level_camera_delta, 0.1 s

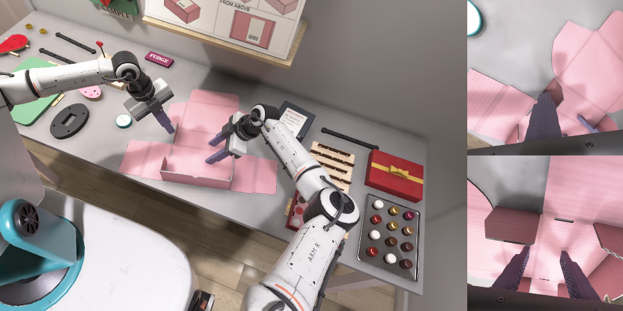R -21 782 456, -54 84 6, -10 0 -99, 58. L -159 747 517, 28 96 -3, 76 -20 62, 0. Base. Camera 1601, 6 87 49, 100 -7 0

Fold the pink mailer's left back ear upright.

R502517496499499497501 L522512499502500513500 B500500500
